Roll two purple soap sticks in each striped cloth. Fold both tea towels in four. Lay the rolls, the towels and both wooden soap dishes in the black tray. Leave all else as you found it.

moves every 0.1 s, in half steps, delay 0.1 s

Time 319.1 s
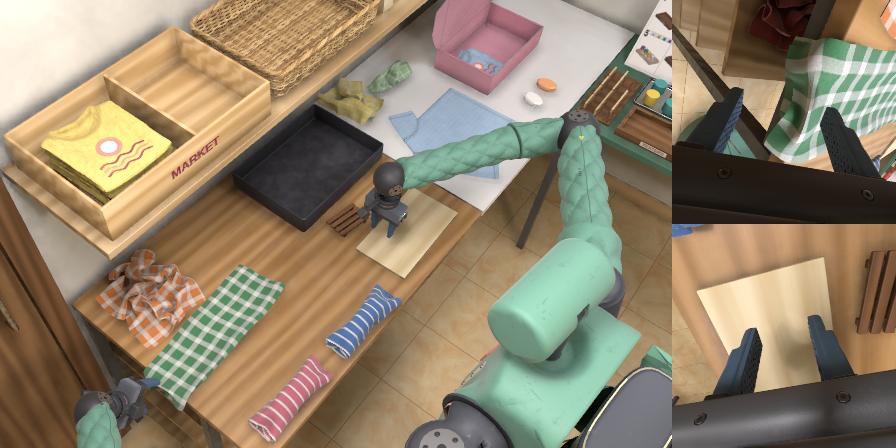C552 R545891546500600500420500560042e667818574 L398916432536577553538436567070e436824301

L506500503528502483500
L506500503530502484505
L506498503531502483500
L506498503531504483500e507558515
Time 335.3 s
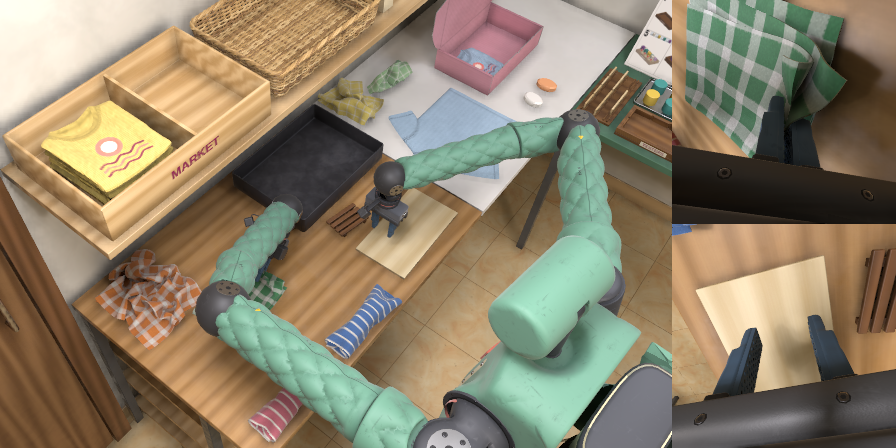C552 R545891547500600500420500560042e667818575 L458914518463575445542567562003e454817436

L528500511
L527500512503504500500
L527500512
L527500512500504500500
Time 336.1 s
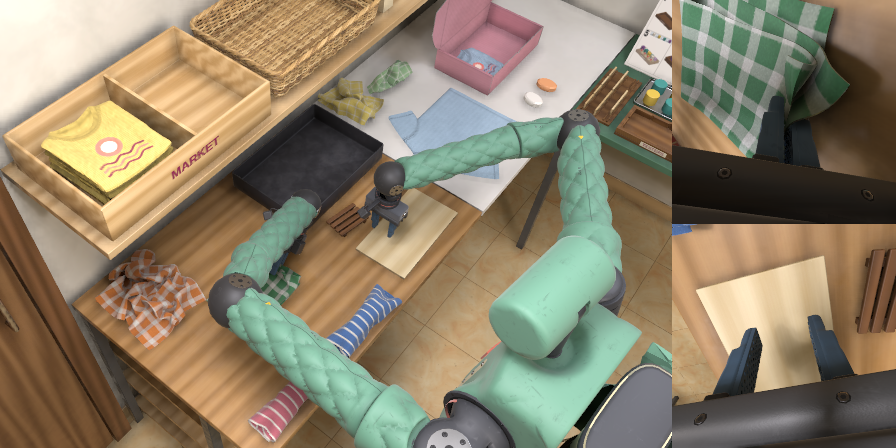C552 R545891547499600500420500560042e667818575 L469915524460575447545566560003e459819442

L528498511501504499500
L528498511
L527498512500504500500
L527498512
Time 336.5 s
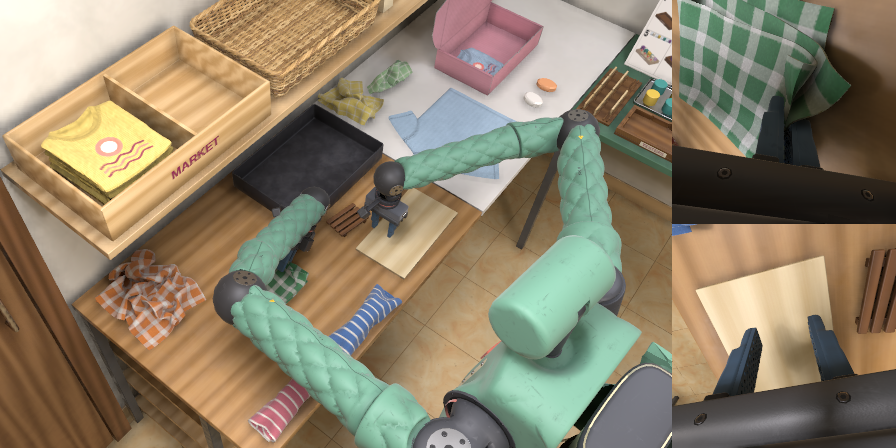C552 R545891547500600500420500560042e667818575 L475915527460576449547565560003e461820445

L527498512501504499500
L527498512
L527498512501504499500
L530498512
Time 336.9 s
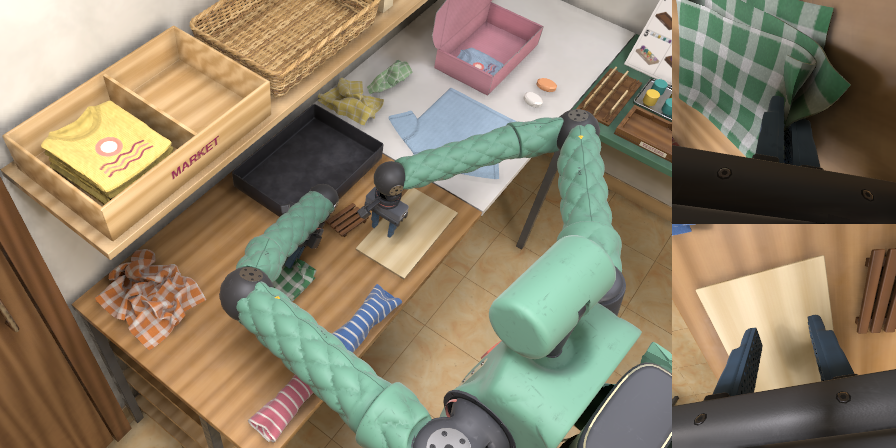C552 R545891547500600500420500560042e667818575 L480915531459576450549565559003e464821448

L523498508501502501500
hold
L504498499
hold
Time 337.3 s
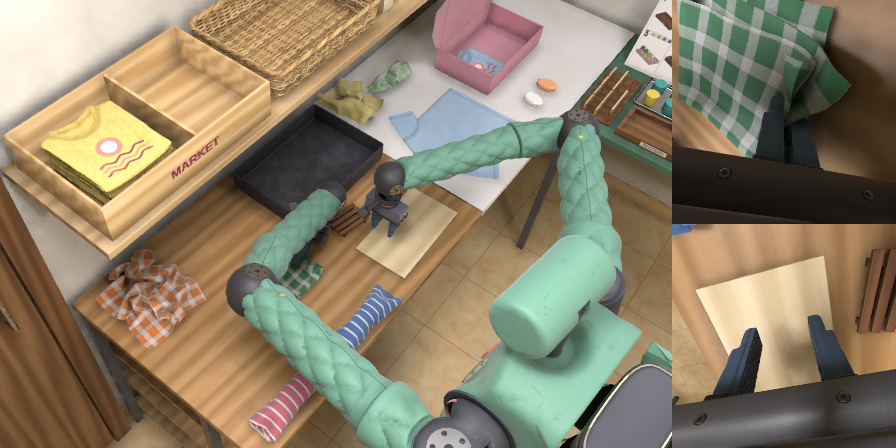C552 R545891547499600500420500560042e667818575 L485915533458576451549565558003e467822450

hold
L497494494500500500510e511502511
L494490492500500497518e509490511
L494488492
L494494489501500499510
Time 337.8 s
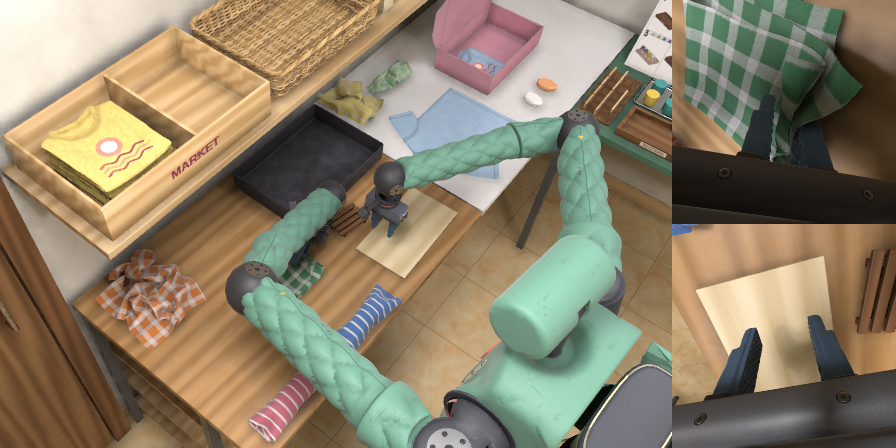C552 R545891547499600500420500560042e667818575 L484913532458576451549565558021e467820450

L493490490
L493494490500502500511
L493490490
L494494489
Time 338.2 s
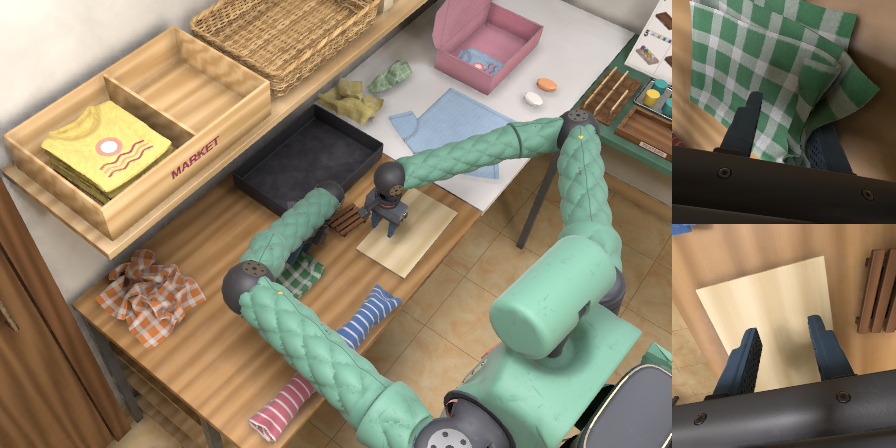C552 R545891547500600500420500560042e667818575 L483911531458577451550564558042e465818449

L496492490
hold
hold
hold
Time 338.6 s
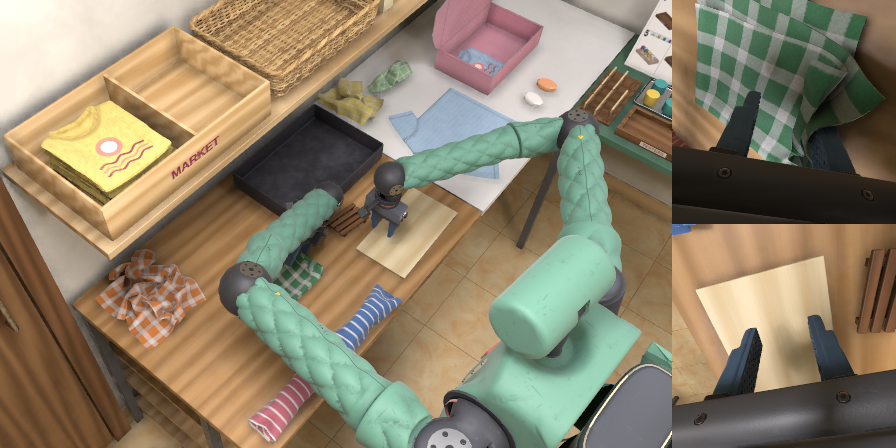C552 R545891547500600500420500560042e667818575 L482911530458577451550564558042e464817448

L514496514
L527494529
L534490533e550498546
L529488528501500499500e549480547
